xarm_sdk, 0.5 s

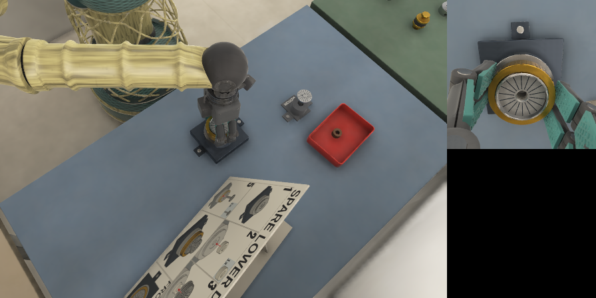R 802 -52 67, 0 -1 -100, 98 -21 0, 68. Camera 1093 -262 776, -30 24 -92, 55 84 4
arm.set_servo_cartesian([802.4, -52.0, 66.7, -179.9, 0.4, 77.6])
arm.set_gripper_position(516)

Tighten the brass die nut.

arm.set_servo_cartesian([803.8, -49.5, 66.3, -180.3, 0.2, 18.9])
arm.set_gripper_position(402)
